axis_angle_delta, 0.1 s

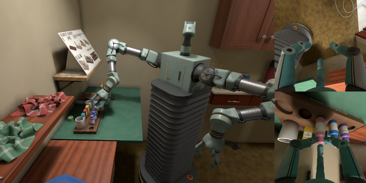R 546 -332 915, 60 -14 -79, 57 77 30, 17, tips 0 -19 146, 16 10 146, -11 6 143. L 245 416 904, 0 0 -100, 50 87 0, 60, tips 0 38 146, 33 -19 146, -33 -19 146. Base. Camera 857 648 1511, -52 -74 -43, -82 57 4

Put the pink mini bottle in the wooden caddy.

right position: 0.0 0.1 -0.1; gripper: 0.3; thumb: 0.0 0.5 -0.2; index: -0.6 -0.6 -0.3; middle: 0.1 0.0 0.0
left position: 0.0 0.0 0.0; gripper: 6.0; thumb: 0.0 0.0 0.0; index: 0.0 0.0 0.0; middle: 0.0 0.0 0.0
base: 0.0 0.0 0.0
